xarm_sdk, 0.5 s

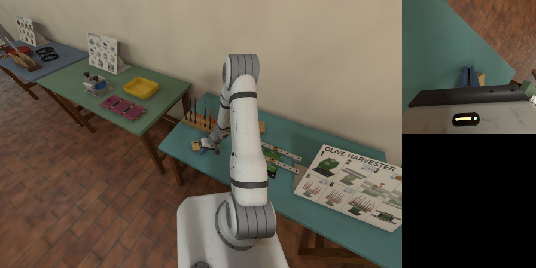R 464 83 22, -3 50 -87, -5 87 50, 4. Base. Camera -1 141 808, 61 -7 -79, -12 -99 0
arm.set_servo_cartesian([464.0, 82.6, 22.1, 150.2, 0.0, -176.9])
arm.set_gripper_position(31)
base.move(0.0, 0.0, 0.0)

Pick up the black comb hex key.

arm.set_servo_cartesian([447.2, 81.4, 77.2, 149.6, 4.7, -162.1])
arm.set_gripper_position(0)
base.move(-0.2, 0.0, 0.0)
